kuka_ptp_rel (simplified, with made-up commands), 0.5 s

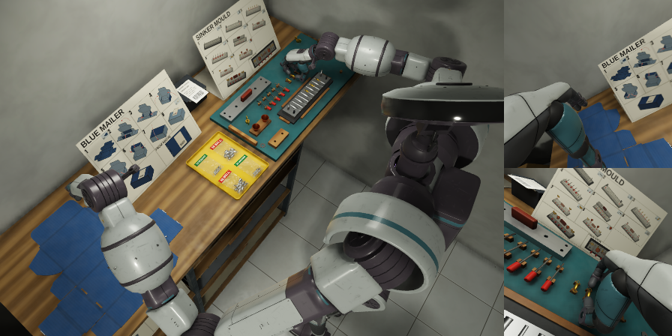R joints 3 65 -5 95 53 -47 19, 585 -616 29, 2 0 -100, 99 -12 2, 11, tips 24 35 133, 26 79 135, 9 54 88. L joints 46 43 -17 102 41 -89 21, 728 371 264, 0 0 -100, -100 0 0, 119, tips 21 13 152, 30 -130 154, 6 -130 154. Torso joints 568. Base. Camera 91 633 1342, 26 -47 -84, -86 -52 3

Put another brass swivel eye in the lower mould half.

R: PTP_REL {A1 -1.08, A2 1.16, A3 1.26, A4 1.71, A5 0.36, A6 -0.83, A7 1.14}
R: GRIP(0.0)
R: SET_middle({middle_x 0.0, middle_y 0.5, middle_z -4.0})
